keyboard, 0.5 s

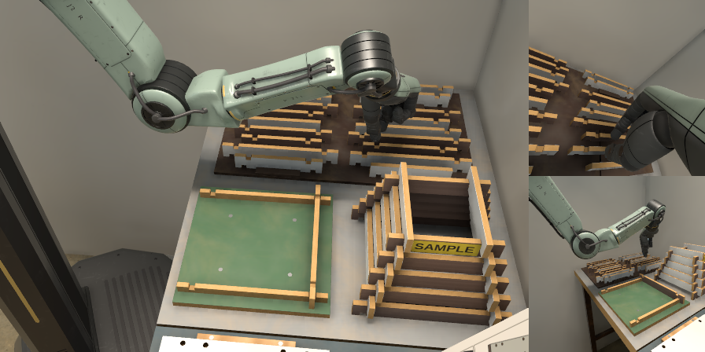R 202 706 784, 3 100 -2, 59 0 81, 1, tips 19 41 149, 21 71 150, 8 51 89, -14 49 80. Base. Camera 818, -2 73 69, 100 2 0

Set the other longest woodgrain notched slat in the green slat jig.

> d59 f17 w41 q16 j2
